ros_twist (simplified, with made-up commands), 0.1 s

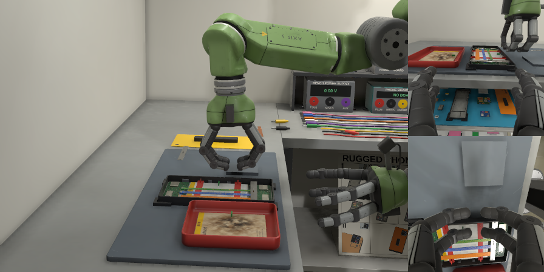R 456 -114 37, -7 1 -100, -100 0 7, 14, tips 18 -15 130, 18 15 130, -18 15 130, -18 -15 130. L 302 4 27, 99 1 -17, 1 -100 0, 126, tips 18 74 147, 18 -74 147, -18 -74 146, -18 74 147. Base. Camera 428 1026 379, 7 -97 -24, -100 -8 1

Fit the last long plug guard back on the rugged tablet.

right_twist: {linear: {x: 0.127, y: -0.229, z: 0.002}, angular: {x: 0.02, y: -0.06, z: -0.05}}
right_gripper: {position: 0.015}
right_thumb: {thumb_x: 0.000, thumb_y: 0.000, thumb_z: 0.000}
right_index: {index_x: 0.000, index_y: 0.000, index_z: 0.000}
right_middle: {middle_x: 0.000, middle_y: 0.000, middle_z: 0.000}
right_ring: {ring_x: 0.000, ring_y: 0.000, ring_z: 0.000}
left_twist: {linear: {x: 0.000, y: 0.000, z: 0.000}, angular: {x: 0.00, y: 0.00, z: 0.00}}
left_gripper: {position: 0.126}
left_thumb: {thumb_x: 0.000, thumb_y: 0.000, thumb_z: 0.000}
left_index: {index_x: 0.000, index_y: 0.000, index_z: 0.000}
left_middle: {middle_x: 0.000, middle_y: 0.000, middle_z: 0.000}
left_ring: {ring_x: 0.000, ring_y: 0.000, ring_z: 0.000}
cmd_vel: {linear: {x: 0.000, y: 0.000}, angular: {z: 0.00}}
